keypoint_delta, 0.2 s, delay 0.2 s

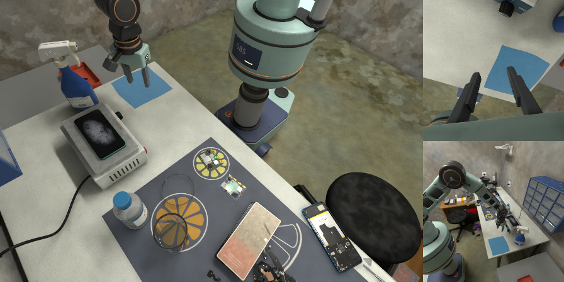R -188 479 507, 0 100 -1, -96 0 27, 44. Camera 579, 6 84 54, 100 -7 0

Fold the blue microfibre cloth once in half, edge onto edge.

R460534594478500487520500517
